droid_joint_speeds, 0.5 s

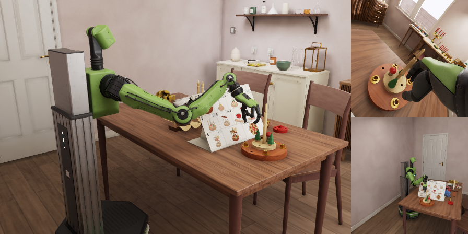R joints 51 47 72 -102 44, 537 -610 159, 1 -6 -100, 24 -97 7, 37, tips 15 21 124, 23 73 125, 7 73 125, -10 40 66. Torso joints 525. Base. Camera -721 -1614 672, 59 75 -30, 78 -62 -2

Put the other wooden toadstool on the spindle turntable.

[0.76, -0.03, -0.38, -0.40, -0.48, 0.61, 0.000, 0.000, 0.000, 0.000, 0.000, 0.000, 0.000, 0.000, 0.000, 0.000, 0.000, 0.000, 0.000, 0.000, 0.000, 0.000]
